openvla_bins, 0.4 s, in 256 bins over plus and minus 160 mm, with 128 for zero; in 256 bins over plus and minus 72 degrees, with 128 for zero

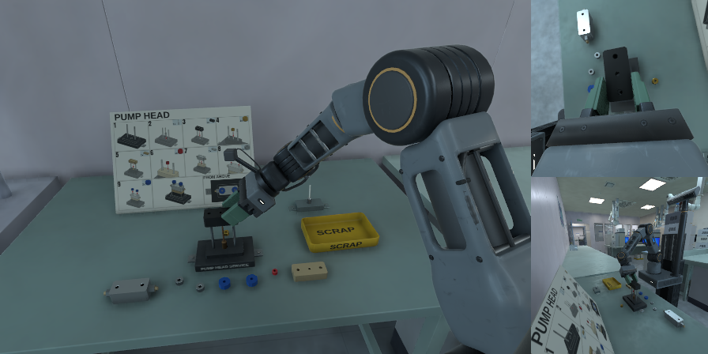R -78 79 696, -75 61 26, -10 -50 86, 36. Base. Camera 544, -2 -87 -49

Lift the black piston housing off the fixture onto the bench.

152 104 158 128 128 128 0 128 128 128
